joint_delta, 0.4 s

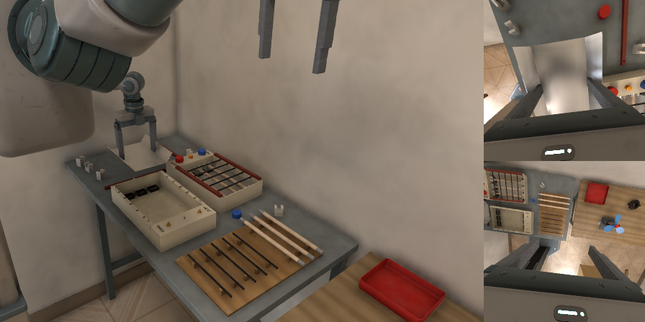R joints -23 133 41 124 128 -77 53, 435 -289 584, 0 0 -100, 0 -100 0, 128. L joints 27 65 -53 114 -121 79 -47, 441 414 109, 1 1 -100, 100 -1 1, 113. Torso joints 919. Base. Camera -103 -767 725, 60 66 -45, 76 -65 5

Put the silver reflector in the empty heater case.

R500500500500500500500500 L511391465590422610651513 B500500500
